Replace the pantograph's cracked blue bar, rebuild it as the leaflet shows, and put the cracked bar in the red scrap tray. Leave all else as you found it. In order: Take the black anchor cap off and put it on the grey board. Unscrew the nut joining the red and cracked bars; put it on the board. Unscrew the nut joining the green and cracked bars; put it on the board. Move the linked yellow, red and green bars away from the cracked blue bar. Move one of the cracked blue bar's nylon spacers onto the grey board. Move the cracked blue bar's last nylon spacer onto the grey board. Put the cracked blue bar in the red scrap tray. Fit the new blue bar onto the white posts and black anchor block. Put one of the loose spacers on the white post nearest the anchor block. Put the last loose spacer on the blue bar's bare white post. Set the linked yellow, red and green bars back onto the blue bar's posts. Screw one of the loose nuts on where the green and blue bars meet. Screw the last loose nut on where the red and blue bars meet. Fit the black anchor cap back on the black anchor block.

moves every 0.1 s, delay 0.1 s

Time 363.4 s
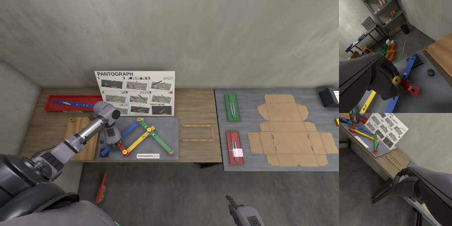C568 R569694216500600500482500598000t533578595i526610621m505540564r489537559l473536554e538632123 L423724298499600501472499596030t515477624i522431625m505432626r488459560l473461555e395642256 E535568

L500499499499442499500r500501504
L501499500500442498500r500500503l500500502
L500500499500441499500
L499500499500441499500
L500501499500444499500
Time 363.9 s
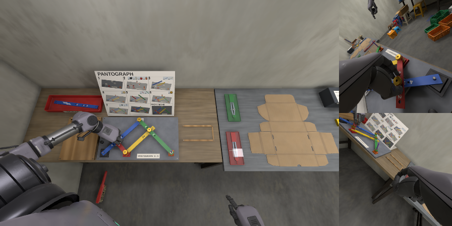C568 R569694216500600500482500598000t533578595i526610621m505540564r489537559l473536554e538632123 L423723298499600500401499515028t515475624i522431625m505432626r489460566l473462559e371622252 E535568

L500501499501448500500
L500501499501453500500
L500500499501457500500
L500500500502460500500
L501499500502463500500
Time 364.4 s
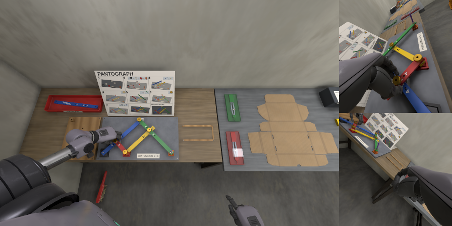C568 R569694216500600500482500598000t533578595i526610621m505540564r489537559l473536554e538632123 L422724298500600499417499445028t515475624i522431625m505432626r489460566l473462559e370622236 E535568

L501500499501463500500
L500500500501464500500
L501500500502463500500
L501500500501460501500
L502501499501457501500
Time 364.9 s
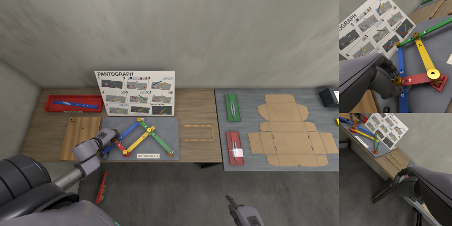C568 R569694216500600500482500598000t533578595i526610621m505540564r489537559l473536554e538632123 L423723298501600500468500405028t515475624i522431625m505432626r489460566l473462559e382629218 E535568

L501500501501453500500
L500500501501447500500
L501500501500444500500
L501500500500442500500
L501500500500442501500
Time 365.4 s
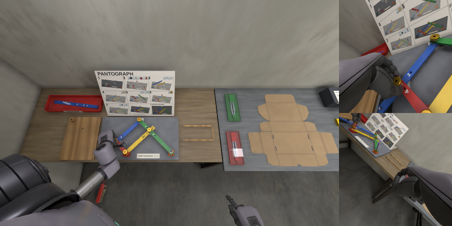C568 R569694216500600500482500598000t533578595i526610621m505540564r489537559l473536554e538632123 L423723298501600500554500416028t515475624i522431625m505432626r489460566l473462559e400639211 E535568

L500500500499442501500
L501500500499441500500
L501500500499441500500
L500500500498441500500
L500500501498442500500
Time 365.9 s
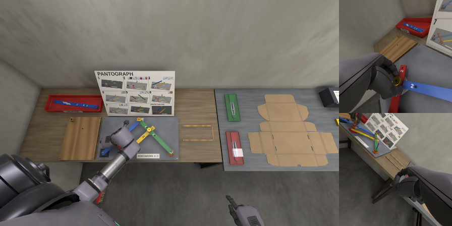C568 R569694216500600500482500598000t533578595i526610621m505540564r489537559l473536554e538632123 L423723298501600502600499503028t515475624i522431625m505432626r489460566l473462559e418650224 E535568

L500500501498449500500
L500499500498460500500
L500499499498474500500t500497500i500502500m500504499
L500500500498488500500t500496500i500503500m500506499
Lt500496500m500505500
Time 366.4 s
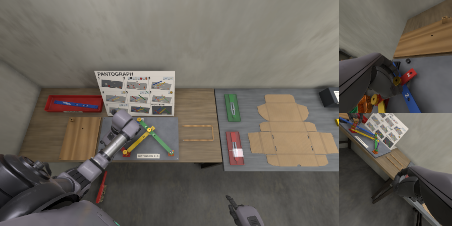C568 R569694216500600500482500598000t533578595i526610621m505540564r489537559l473536554e538632123 L423723299500600501574500567025t515473624i522432625m505434625r489460566l473462559e417652242 E535568

Lt500496500i500503500m500504500
L500500500t500501500i500503500m500499500
hold
Lt501494499i500501500m500504499
Lt502482495i500506498m500510497r500500497l500500498
Lt502481495i499507498
Lt502481494i499509498m500510496r500500497l500500497
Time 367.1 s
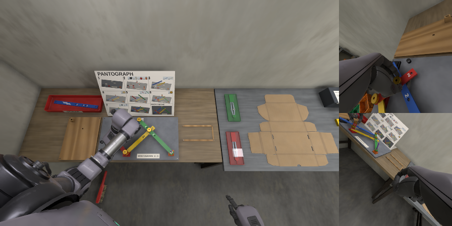C568 R569694216500600500482500598000t533578595i526610621m505540564r489537559l473536554e538632123 L423723299500600500574500568018t515469624i522435625m505437625r489460564l473462558e417651243 E535568

Lt502480493i499509497m500511495r500500497
Ll500500498
Lr500500497l500500498
Lr500500497l500500498
hold
L500500500500506500500r500499497l500499498
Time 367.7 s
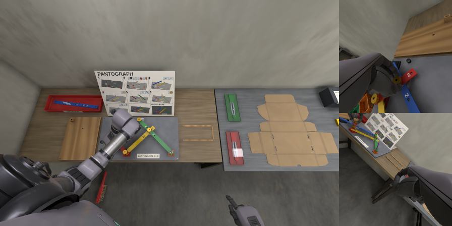C568 R569694216500600500482500598000t533578595i526610621m505540564r489537559l473536554e538632123 L423723299500600500574500567018t515469624i522436625m505437625r489460559l473462554e417651243 E535568

L500500500501516500500
L500500499501531500500
L500501499500545500500t501481493r500499499l500499498
L500501500500553500500t501478492i499511497m500512495r500498499
L500500500501558500500t501475490i499512496m500513494l500499499
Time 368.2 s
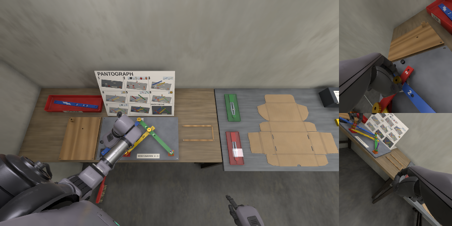C568 R569694216500600500482500598000t533578595i526610621m505540564r489537559l473536554e538632123 L423723299500600500594500534018t516469624i522436625m505437625r488459556l472461552e419652235 E535568

L500500500501559500500t502472489i499513496m500515494
L500500500501558500500
L499500500501559500500
L499501500501558499500t503472488m500515493
L499501500501558499500
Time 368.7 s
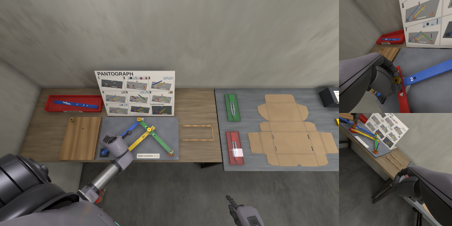C568 R569694216500600500482500598000t533578595i526610621m505540564r489537559l473536554e538632123 L423723298499600500570500429017t514469624i522436625m505438625r488457556l472460551e406642212 E535568

L499500500501558499500
L500500500500557499500
L500501501500552499500
L500501501500548499500
L500500500500542499500
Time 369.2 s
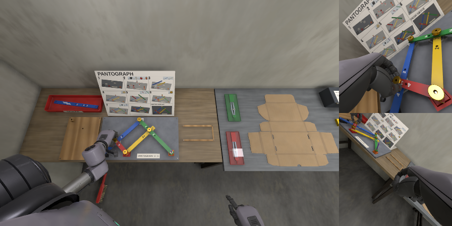C568 R569694216500600500482500598000t533578595i526610621m505540564r489537559l473536554e538632123 L423723298499600500490500401017t514469624i522436625m505438625r488457556l472460551e388632213 E535568

L499500501500538499500
L500501501499535499500
L500501501499535499500
L500501500499537500500
L500501500499538500500
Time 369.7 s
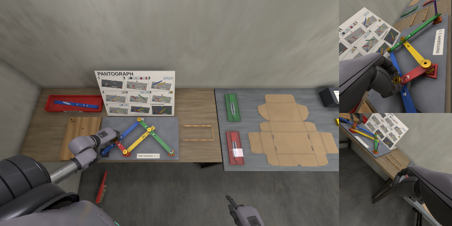C568 R569694216500600500482500598000t533578595i526610621m505540564r489537559l473536554e538632123 L423723298500600501430500429017t515469624i522436625m505438625r488457556l472460551e375625226 E535568

L501501500499541500500
L501500500499545499500
L501500500499550499500
L501500500499555499500
L501500500498557500500
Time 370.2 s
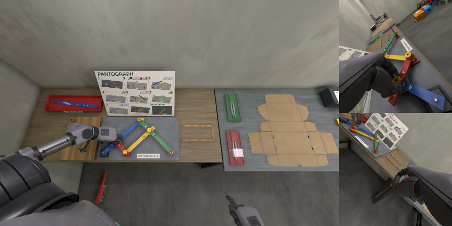C568 R569694216500600500482500598000t533578595i526610621m505540564r489537559l473536554e538632123 L422724298499600502400500497017t515469624i522436625m505438625r488457556l472460551e369620248 E535568

L501500500498559500500
L501500500499559500500
L501500500499559501500
L501500500499558501500
L501500501499559501500
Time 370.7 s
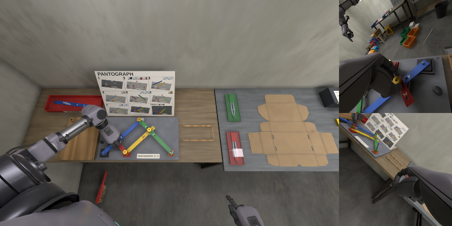C568 R569694216500600500482500598000t533578595i526610621m505540564r489537559l473536554e538632123 L422724298501600502454499589017t515469624i522436625m505438625r488457556l472460551e390638257 E535568

L501500500499554502500
L501499500500543502500
L501499500500531502500t502481494i499508498m500510496
L500500500500515501500t500495499i500502499m500502499
Lt500501500i500499500m500499500
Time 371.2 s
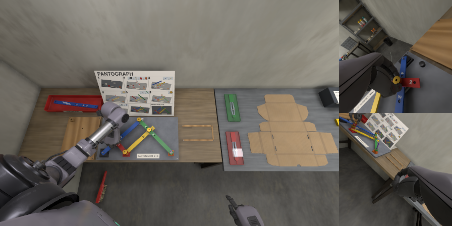C568 R569694216500600500482500598000t533578595i526610621m505540564r489537559l473536554e538632123 L423724299501600500525499597017t515469624i522436625m505438625r488457556l472460551e405647253 E535568

hold
L500500500500496501500i500499500
L500500500500486501500t499500500m500499500
L500500500500474500500t500503500i500497500m500497500
L499500500500459500500i500497500m500496500
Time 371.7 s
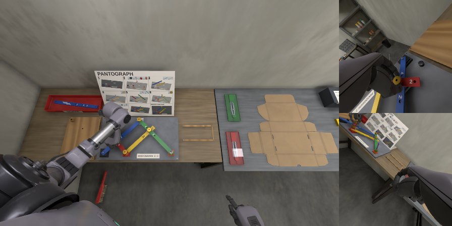C568 R569694216500600500482500598000t533578595i526610621m505540564r489537559l473536554e538632123 L423724299500600501517499599022t514472624i522433625m505435625r488457556l472460551e403646254 E535568

L499500500500449500500m500498500
L499499499500443499500m500498500r500502504l500501503
L500499499500442499500t500501500i500501500r500501505l500501504
L500499499499441499500r500501505l500501504
L500500500500440499500r500501505l500501505
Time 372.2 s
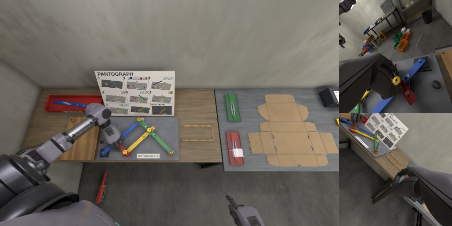C568 R569694216500600500482500598000t533578595i526610621m505540564r489537559l473536554e538632123 L423724298499600501440499580028t515474624i522431625m505432625r488458559l473461553e384634257 E535568

L500500499500442499500r500501505
L500500499500442499500r500501504l500501503
L500500499501445499500
L500501499501450499500
L501501499501455499500
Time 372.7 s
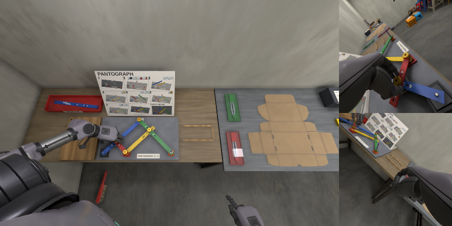C568 R569694216500600500482500598000t533578595i526610621m505540564r489537559l473536554e538632123 L422724298499600499400499491028t515475624i522432625m505431625r489460565l473462559e369620248 E535568

L501500500501459500500
L501499500502460500500
L501499500502462500500
L501500499501464500500
L501500500501465501500
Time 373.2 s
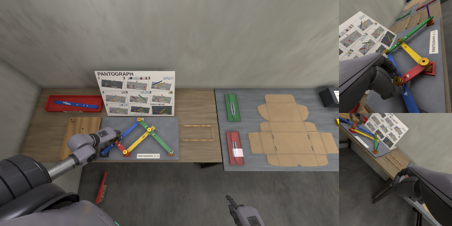C568 R569694216500600500482500598000t533578595i526610621m505540564r489537559l473536554e538632123 L423724298500600499432500426028t515475624i522432625m505431625r489460566l473462559e376625225 E535568

L501500500501463501500
L501500500501459500500
L501500500501456500500
L501500501501450500500
L501500501501446500500
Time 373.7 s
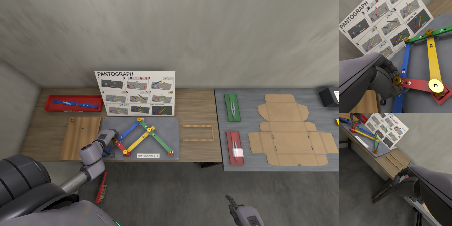C568 R569694216500600500482500598000t533578595i526610621m505540564r489537559l473536554e538632123 L423724298501600499495499400028t515475624i522432625m505431625r489460566l473462559e389632213 E535568

L501500501500442500500
L501500500500442501500
L501500500499442501500
L501500500499441501500
L501500501499441500500
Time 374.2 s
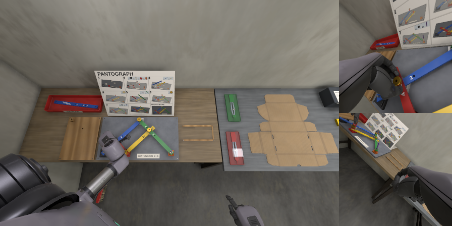C568 R569694216500600500482500598000t533578595i526610621m505540564r489537559l473536554e538632123 L423724298501600501586500450028t515475624i522432625m505431625r489460566l473462559e414647218 E535568

L500500500499442500500
L500500500499442500500
L500500500498443500500
L500500501498452500500
L499499500498463500500i500499500m500501500
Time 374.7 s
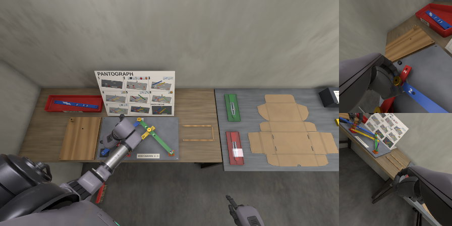C568 R569694216500600500482500598000t533578595i526610621m505540564r489537559l473536554e538632123 L423724299501600502593499538028t515475624i522432625m505431625r489460566l473462559e419652235 E535568

L500500499498479500500t500496500i500503500m500505500
L500500499
Lt500496500m500505500
Lt500496500i500503500m500505500
Lt500501500i500503500m500501499
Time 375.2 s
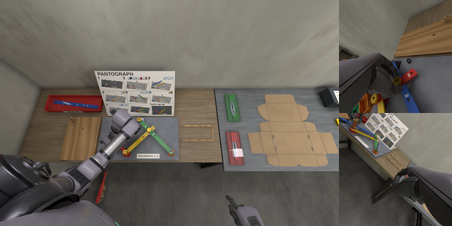C568 R569694216500600500482500598000t533578595i526610621m505540564r489537559l473536554e538632123 L423724298500600500574500568021t515472624i522434625m505436626r489460566l473462559e417652243 E535568

Li500501500m500500499
Lt501490497i500503499m500505498
Lt502478493i499508497m500511496r500500497l500500498
Lt502478493i499510497m500512496
Lr500500497l500500497
Lr500500497
Lm500511495l500500498
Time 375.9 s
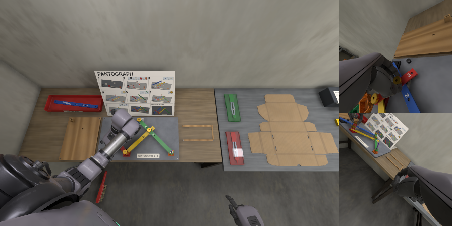C568 R569694216500600500482500598000t533578595i526610621m505540564r489537559l473536554e538632123 L423724298500600500574500567018t515470624i522436625m505438625r489460562l473462556e417651243 E535568

Lr500500497l500500498
hold
Lr500499497l500499498
L500500500500509500500
L500500500500520500500
L501500500501535499500r500499498l500499498
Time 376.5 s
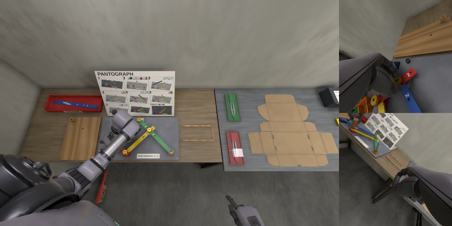C568 R569694216500600500482500598000t533578595i526610621m505540564r489537559l473536554e538632123 L423724298500600500579500561018t515470624i522436625m505438625r488459557l473461553e417652242 E535568

L500500500501548499500t502478493
L500501500501556500500t502477492i499510497m500512495r500499499
L500501500501557501500t502474490i499512496m500513494r500499500l500499499
L500500500501558500500t503471489i499513496m500515493
L500500500501558500500
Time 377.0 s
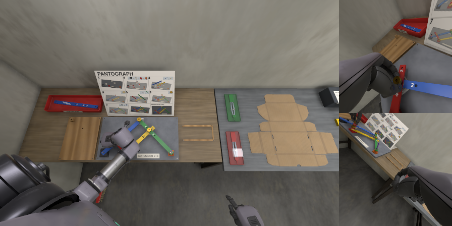C568 R569694216500600500482500598000t533578595i526610621m505540564r489537559l473536554e538632123 L423724298500600500598500478017t515470624i522436625m505438625r488457556l472460551e418650224 E535568

L500500500501559500500
L500501500501559500500i499513495
L500501501501558499500
L500500501500559499500
L500500500500553499500
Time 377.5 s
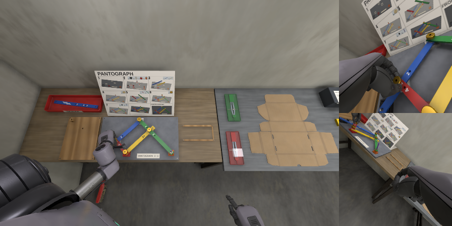C568 R569694216500600500482500598000t533578595i526610621m505540564r489537559l473536554e538632123 L423724298499600500530500405017t515470624i522437624m505439625r488457556l472460551e400639211 E535568

L500501500500549498500
L500501500500545498500
L500500500500540499500
L500501500500535500500
L500501501500534500500
